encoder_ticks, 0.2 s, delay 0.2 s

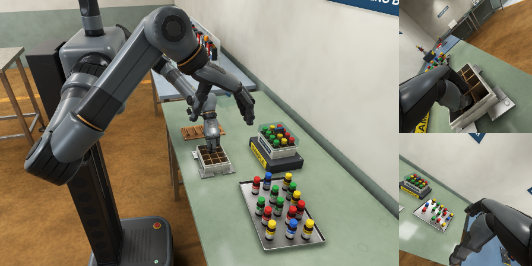R joints -16 75 57 127 88 -97 21, 402 -454 490, 0 0 -100, 100 0 0, 96, tips 17 -13 122, 29 106 123, 6 107 125, -18 107 121. L joints 35 45 -66 109 67 -42 -27, 449 -7 51, 3 -9 -100, -8 99 -9, 4, tips 17 -37 123, 24 -57 124, 6 -57 125, -14 -42 57. Torso joints 807. Base. Camera 298 -980 797, 9 83 -56, 99 -11 -1
1871,2901,2694,3489,3048,940,2290,96,17,-13,122,29,106,123,6,107,125,-18,107,121,2447,2556,1300,3283,2808,1574,1738,4,17,-37,123,24,-57,124,6,-57,125,-14,-42,57,807,0,0,2048

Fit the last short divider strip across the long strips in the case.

1871,2902,2693,3490,3048,940,2290,96,17,-13,122,29,106,124,6,107,125,-18,107,121,2467,2602,1343,3356,2811,1528,1813,23,17,-29,123,26,-70,124,6,-65,125,-13,-41,64,807,0,0,2048
